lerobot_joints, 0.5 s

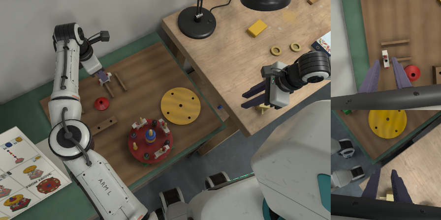R joints 115 61 -105 131 102 -73 8, 368 -173 153, 13 23 -97, 87 -50 0, 28. L joints 92 27 -98 39 106 -82 -63, 645 282 82, 5 -16 -99, -96 -28 0, 32. Torso joints 339. Base. Camera 177 234 871, 31 -17 -94, -31 -95 7
{"right_j1.pos": 114.7, "right_j2.pos": 60.7, "right_j3.pos": -104.5, "right_j4.pos": 130.6, "right_j5.pos": 101.7, "right_j6.pos": -72.9, "right_j7.pos": 8.3, "right_grip.pos": 22, "left_j1.pos": 92.1, "left_j2.pos": 27.0, "left_j3.pos": -98.3, "left_j4.pos": 38.6, "left_j5.pos": 105.7, "left_j6.pos": -82.5, "left_j7.pos": -63.1, "left_grip.pos": 25, "t1.pos": 338.8, "forward.pos": 0.0, "left.pos": 0.0, "turn_left.pos": 0.0}

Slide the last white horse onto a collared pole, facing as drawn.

{"right_j1.pos": 114.6, "right_j2.pos": 60.7, "right_j3.pos": -104.4, "right_j4.pos": 130.6, "right_j5.pos": 101.6, "right_j6.pos": -73.0, "right_j7.pos": 8.4, "right_grip.pos": 22, "left_j1.pos": 88.5, "left_j2.pos": 27.8, "left_j3.pos": -98.5, "left_j4.pos": 39.9, "left_j5.pos": 105.3, "left_j6.pos": -78.2, "left_j7.pos": -63.3, "left_grip.pos": 7, "t1.pos": 338.8, "forward.pos": 0.0, "left.pos": 0.0, "turn_left.pos": 0.0}
